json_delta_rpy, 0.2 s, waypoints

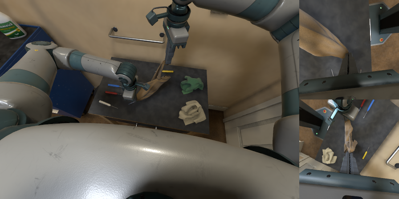R 493 -16 1086, 0 0 -100, 94 34 0, 2. L 380 144 847, 0 -1 -100, -100 2 0, 2. Base. Camera 115 10 1470, 41 6 -91, 15 -99 0

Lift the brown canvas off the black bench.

{"right": {"position": {"x": 2.6, "y": -18.5, "z": 10.3}, "rotation": {"roll": -0.1, "pitch": 0.1, "yaw": 0.0}, "grip": 0.03}, "left": {"position": {"x": 5.5, "y": -8.6, "z": 17.7}, "rotation": {"roll": 0.4, "pitch": 0.1, "yaw": 0.0}, "grip": 0.03}, "base": {"forward": 0.1, "left": 0.0, "turn_left": 0.0}}
